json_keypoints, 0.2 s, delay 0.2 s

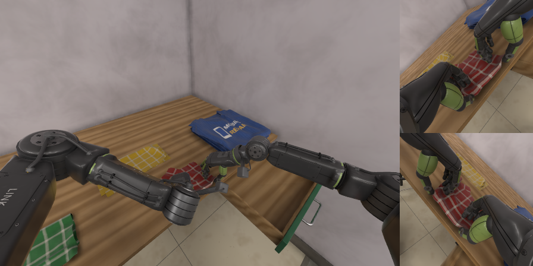R 486 -44 807, -3 17 -98, 42 89 15, 25, tips 15 28 124, 22 66 126, 4 69 125, -14 72 123, -29 70 110. L 418 44 806, 16 -5 -99, -95 -29 -14, 26, tips 15 -27 124, 22 -68 126, 5 -68 126, -13 -70 122, -28 -73 110. Base. Head 0 36. Camera 110 -1 1295, 81 0 -59, 0 -100 0
{"right": {"points": [489.7, -65.4, 925.3, 476.4, -64.5, 803.9, 495.6, -24.3, 810.5], "thumb": [14.7, 27.6, 123.9], "index": [21.6, 66.2, 125.7], "middle": [3.7, 69.0, 124.6], "ring": [-13.8, 71.7, 122.6], "little": [-28.8, 69.9, 110.0]}, "left": {"points": [398.6, 49.9, 924.7, 396.3, 37.2, 803.3, 439.6, 50.2, 809.7], "thumb": [15.2, -27.3, 123.8], "index": [21.6, -68.2, 125.7], "middle": [4.8, -68.0, 125.7], "ring": [-13.2, -69.6, 122.5], "little": [-28.3, -72.8, 110.1]}, "base": [0.0, 0.0, 0.000], "head": [0.000, 0.628]}

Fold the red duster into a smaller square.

{"right": {"points": [486.1, -69.3, 926.9, 469.5, -75.7, 804.4, 495.5, -21.1, 813.3], "thumb": [15.2, 18.6, 124.2], "index": [21.1, 75.3, 125.2], "middle": [3.7, 74.5, 125.5], "ring": [-12.0, 74.9, 121.2], "little": [-27.9, 76.9, 109.0]}, "left": {"points": [394.9, 46.8, 926.9, 385.3, 31.8, 804.4, 443.1, 49.2, 812.9], "thumb": [14.8, -18.4, 124.7], "index": [20.8, -74.2, 125.3], "middle": [3.3, -75.1, 125.3], "ring": [-12.5, -74.3, 121.8], "little": [-27.5, -76.4, 109.6]}, "base": [0.2, 0.1, 0.000], "head": [0.000, 0.630]}
